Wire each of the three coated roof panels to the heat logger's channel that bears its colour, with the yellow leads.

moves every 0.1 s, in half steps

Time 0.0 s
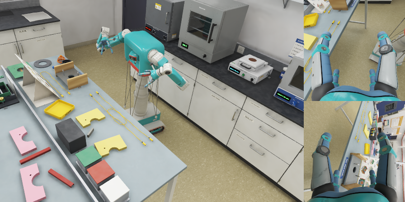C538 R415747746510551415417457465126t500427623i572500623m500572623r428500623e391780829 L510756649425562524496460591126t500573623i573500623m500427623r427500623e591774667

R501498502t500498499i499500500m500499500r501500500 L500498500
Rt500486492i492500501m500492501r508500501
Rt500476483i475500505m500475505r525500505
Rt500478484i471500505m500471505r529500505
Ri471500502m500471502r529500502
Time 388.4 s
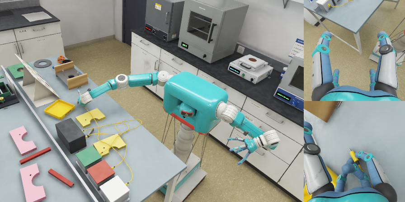C538 R385797615462569561536572441067t500402605i511500624m500483579r488500625e466748621 L643756471421562503471460587126t500573623i573500623m500427623r427500623e716774510

R509478495497488500500
R517476492496476498500
R524476491498468497500
R528480483496464495500
R528486478496462495500
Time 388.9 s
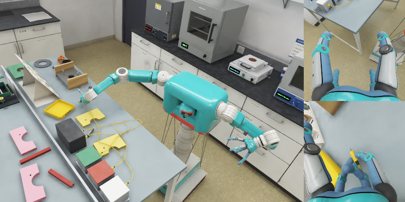C538 R389792612451571550550570449067t500402605i510500624m500483579r488500625e465742637 L643756471421562503471460587126t500573623i573500623m500427623r427500623e716774510

R527492479496466495500
R517494486496478498500
hold
hold
hold
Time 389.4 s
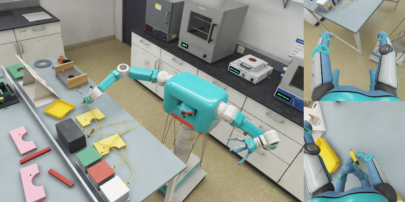C538 R392791609445573540559568457067t500402605i510500624m500483579r488500625e466739644 L643756471421562503471460587126t500573623i573500623m500427623r427500623e716774510

R509498488499486496500
R516498475495472491500
R517498469493468488500
R514498469492470483500
R511498469491474479500
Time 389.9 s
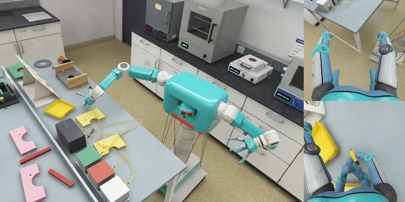C538 R395792602445579525573561468067t500402605i510500624m500483579r488500625e467737647 L643756471421562503471460587126t500573623i573500623m500427623r427500623e716774510

R507500469491480479500
R503502468492486481500
R501504472494492482500
R500500484
R502498496499500496500
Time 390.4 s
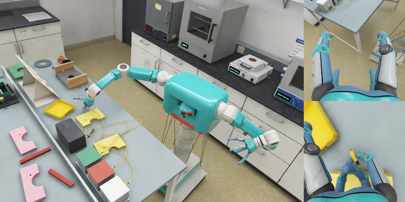C538 R396793594456588514585547474067t500402605i510500624m500483579r488500625e466738643 L643756471421562503471460587126t500573623i573500623m500427623r427500623e716774510

hold
R500498500500500500500
hold
hold
hold
R513498497500510500500
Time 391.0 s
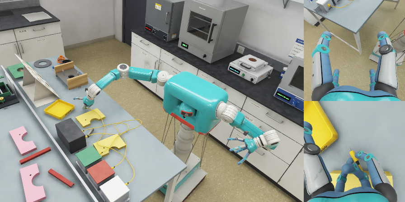C538 R396793594456589514585546474067t500402605i510500624m500483579r488500625e466738643 L643756471421562503471460587126t500573623i573500623m500427623r427500623e716774510

R522500493499520498500
R524502491499522498500
R516504495499518498500
R506506501502512499500
R497508505500508500500
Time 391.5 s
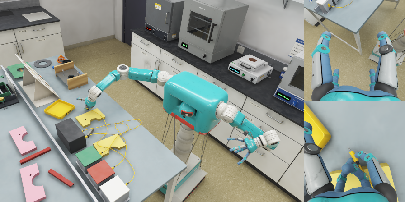C538 R401794593460589520580545460067t500402605i510500624m500483579r488500625e465739640 L643756471421562503471460587126t500573623i573500623m500427623r427500623e716774510

R494508505
R494508505
R497504502
R498502501
hold
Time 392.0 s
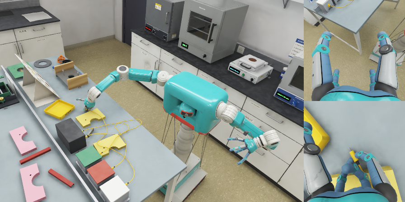C538 R399797594460589520579545459067t500402605i510500624m500483579r488500625e465740640 L643756471421562503471460587126t500573623i573500623m500427623r427500623e716774510

hold
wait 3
Ri502500500r498500500
hold
Ri502500500r498500500
Ri502500500r498500500
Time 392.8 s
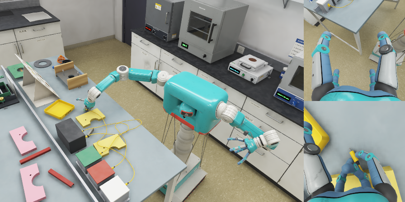C538 R399797594460589520579545459067t500402605i512500624m500483579r487500625e465740640 L643756471421562503471460587126t500573623i573500623m500427623r427500623e716774510

Ri502500500r498500500
Ri502500500r498500500
Ri502500500r498500500
Ri502500500r498500500
Ri502500500r498500500
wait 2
R508498497500502497500i500500499r502500498
R512498493499504496500
R513498490
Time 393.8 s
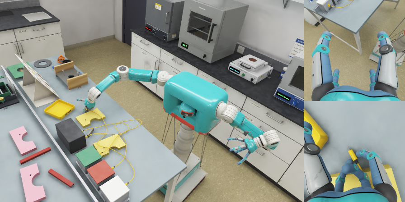C538 R400797593461590521580544458067t500402605i515500624m500483579r484500624e465740639 L643756471421562503471460587126t500573623i573500623m500427623r427500623e716774510

R514498492
hold
hold
hold
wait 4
Ri491500500r509500500
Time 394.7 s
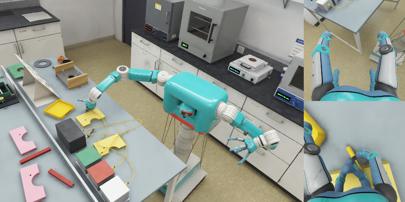C538 R402797592462590521580543457067t500402605i515500623m500483579r486500623e465740639 L643756471421562503471460587126t500573623i573500623m500427623r427500623e716774510

hold
Ri491500499r508500499
hold
Ri492500496r507500497
Ri489500494r510500495
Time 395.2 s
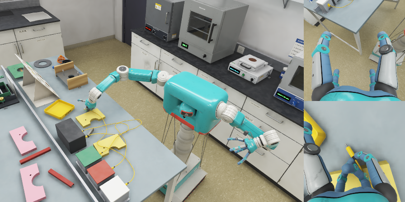C538 R402797592462590521580543457067t500402605i509500624m500483579r492500624e465740639 L643756471421562503471460587126t500573623i573500623m500427623r427500623e716774510

Ri486500492r512500493
Ri484500490r514500492
Ri483500490r516500490
Rr517500490
hold
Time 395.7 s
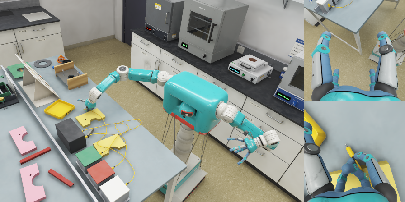C538 R402797592462590521580543457067t500402605i507500623m500483579r492500623e465740639 L643756471421562503471460587126t500573623i573500623m500427623r427500623e716774510

hold
R500494500
R500486500
R500470497
R499456496500496503500
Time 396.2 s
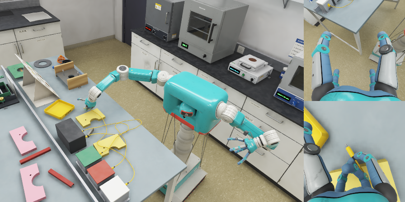C538 R402793592462590520580543458067t500402605i508500623m500483579r493500623e465739639 L643756471421562503471460587126t500573623i573500623m500427623r427500623e716774510

R500450490501484504500
R499454486502472506500
R498462478503468508500
R499470473503468508500
R500480467501466507500
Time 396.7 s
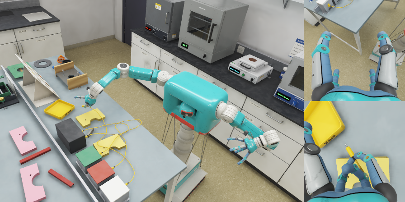C538 R401784587453587513584548477067t500402605i508500623m500483579r493500623e466735641 L643756471421562503471460587126t500573623i573500623m500427623r427500623e716774510

R501486469501466507500
R502490470501466507500
R505492471499468508500
R508496471499468508500
R508498471499466508500
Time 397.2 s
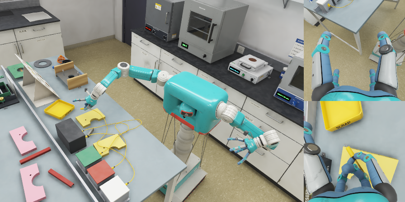C538 R402782577445583496583555506067t500402605i508500623m500483579r493500623e466735643 L643756471421562503471460587126t500573623i573500623m500427623r427500623e716774510

R511498471499466508500
R511498471496468508500
R512498473496468508500e504494515
R513500472498466507500
R515500470498466507500
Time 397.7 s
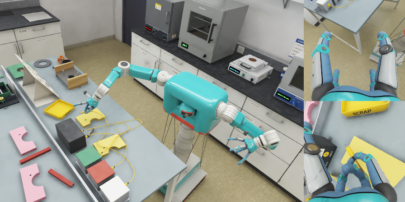C538 R405782569443579477573562530067t500402605i508500623m500483579r493500623e467734646 L643756471421562503471460587126t500573623i573500623m500427623r427500623e716774510

R515502470495468507500
R517504469495468507500
R518506468495466507500
R518510458495470507500
R515514450495474504500
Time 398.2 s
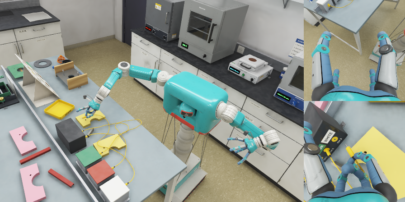C538 R409784558447574458557567546067t500402605i508500623m500483579r493500623e467736648 L643756471421562503471460587126t500573623i573500623m500427623r427500623e716774510

R502518445497484502500
R489518447
R481514456
R481508472
R487502487
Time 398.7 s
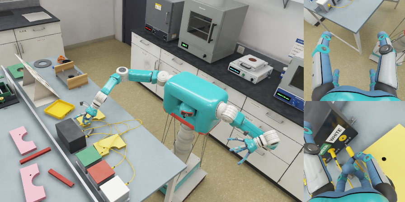C538 R406788547449573455555568549067t500402605i508500623m500483579r493500623e465741637 L643756471421562503471460587126t500573623i573500623m500427623r427500623e716774510

hold
hold
hold
hold
R493502495
R489506489
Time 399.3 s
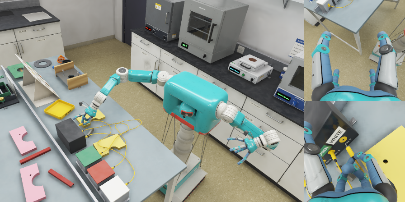C538 R405789546449573455555568548067t500402605i508500623m500483579r493500623e465742635 L643756471421562503471460587126t500573623i573500623m500427623r427500623e716774510

R486504485
R486500488
R491496492
hold
hold
R501498502
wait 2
